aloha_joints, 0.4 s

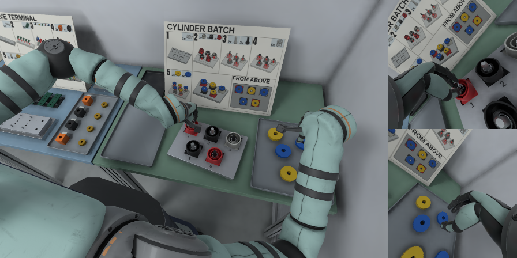R joints 16 41 19 110 73 -111 47, 465 -448 121, 0 0 -100, 99 -16 0, 32, tips 13 17 105, 20 62 106, 6 62 105. L joints 97 12 -98 88 78 -87 135, 457 -107 63, 0 0 -100, -100 0 0, 12, tips 13 -27 104, 20 -53 105, 6 -52 105. Torso joints 283. Base. Camera 74 -296 661, 50 24 -83, 32 -94 -8
[1.696, 0.205, -1.704, 1.541, 1.356, -1.518, 2.354, 0.15, 0.013, -0.027, 0.104, 0.020, -0.053, 0.105, 0.006, -0.052, 0.105, 0.280, 0.722, 0.336, 1.916, 1.272, -1.942, 0.816, 0.40, 0.013, 0.017, 0.105, 0.020, 0.062, 0.106, 0.006, 0.062, 0.105, 0.283, 0.000, 0.000, 0.000]

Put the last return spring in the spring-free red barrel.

[1.681, 0.195, -1.712, 1.528, 1.337, -1.509, 2.355, 0.00, 0.014, -0.031, 0.103, 0.020, -0.050, 0.104, 0.006, -0.050, 0.105, 0.280, 0.722, 0.336, 1.916, 1.273, -1.942, 0.816, 0.40, 0.013, 0.017, 0.105, 0.020, 0.062, 0.106, 0.006, 0.062, 0.105, 0.283, 0.000, 0.000, 0.000]
